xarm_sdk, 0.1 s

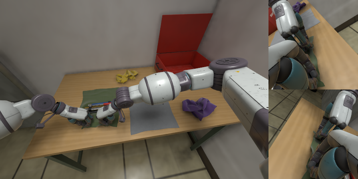R 544 77 818, 1 -1 -100, 26 97 0, 0, tips 21 55 149, 30 67 152, 6 67 151. L 562 220 819, 0 1 -100, -2 100 1, 0, tips 21 -52 149, 29 -70 152, 6 -68 151. Base. Head -12 45. Camera 205 -17 1421, 69 -15 -71, -21 -98 0
right.set_servo_cartesian([543.7, 76.9, 818.2, -179.8, 0.5, 165.1])
right.set_gripper_position(0)
right.move_thumb(20.7, 55.2, 148.8)
right.move_index(29.5, 66.9, 151.8)
right.move_middle(5.9, 67.2, 151.3)
left.set_servo_cartesian([562.4, 219.7, 818.7, 179.2, 0.1, -178.6])
left.set_gripper_position(0)
left.move_thumb(21.4, -52.2, 149.3)
left.move_index(29.1, -70.3, 152.0)
left.move_middle(5.7, -68.4, 150.9)
base.move(0.0, 0.0, 0.0)
head.move(-12.1, 45.0)

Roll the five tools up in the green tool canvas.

right.set_servo_cartesian([545.3, 79.6, 815.2, -179.7, 0.5, 165.1])
right.move_thumb(24.7, 71.2, 142.8)
right.move_index(29.0, 55.8, 147.4)
right.move_middle(5.9, 65.1, 150.1)
left.set_servo_cartesian([562.7, 216.5, 815.7, 179.3, 0.0, -178.7])
left.move_thumb(24.2, -68.0, 142.6)
left.move_index(29.3, -57.2, 147.9)
left.move_middle(6.7, -65.4, 150.9)
